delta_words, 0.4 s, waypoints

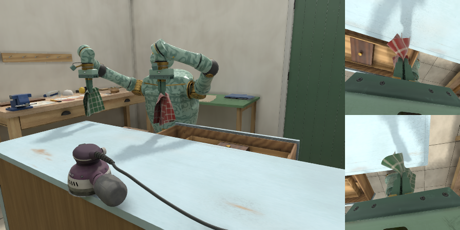R -480 148 1327, 0 100 0, -88 0 48, 3. L -53 149 1098, 0 100 0, -87 0 50, 3. Base. Camera 486, -1 22 97, 100 2 0

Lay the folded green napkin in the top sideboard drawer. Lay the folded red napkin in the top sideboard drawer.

R near 1 tipaway 0 close 3 L near 1 open 2 B460524493
